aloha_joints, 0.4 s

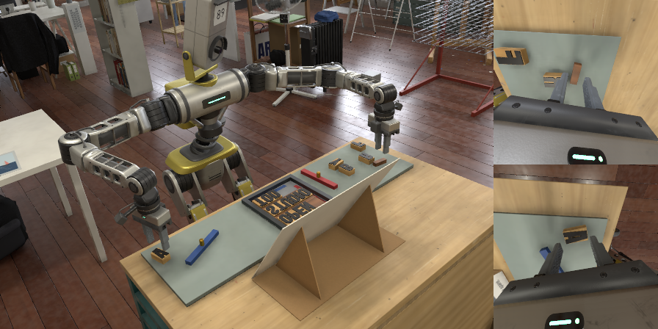R joints 112 79 -116 100 -87 84 93, 397 -433 76, 0 0 -100, -96 -28 0, 53. L joints 80 57 -76 71 83 -94 -87, 510 417 78, 0 0 -100, 98 -18 0, 30. Torso joints 381. Base. Camera 1405 -774 904, -71 48 -51, 60 79 -10
[1.405, 1.000, -1.332, 1.241, 1.451, -1.635, -1.527, 0.27, 1.946, 1.382, -2.031, 1.744, -1.515, 1.472, 1.632, 0.48, 0.381, 0.000, 0.000, 0.000]

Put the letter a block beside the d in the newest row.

[1.405, 1.000, -1.332, 1.241, 1.451, -1.635, -1.527, 0.27, 1.945, 1.388, -2.028, 1.740, -1.523, 1.472, 1.650, 0.48, 0.381, 0.000, 0.000, 0.000]
